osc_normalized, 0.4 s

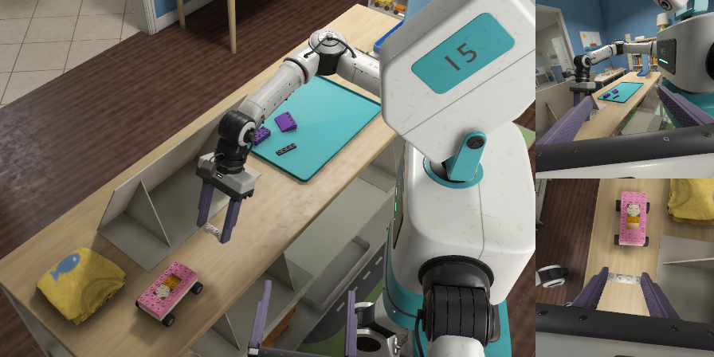R 524 -19 112, 17 32 -93, 88 -47 -1, 62. L 281 225 303, 5 -100 -7, -100 -5 0, 128. Base. Camera 257 709 1099, 13 -67 -73, -98 -20 0

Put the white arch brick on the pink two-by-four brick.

[0.282, 0.435, -0.104, 0.004, -0.010, 0.113, 0.18, 0.000, 0.000, 0.000, 0.000, 0.000, 0.000, -1.00, 0.000, 0.000, 0.000]
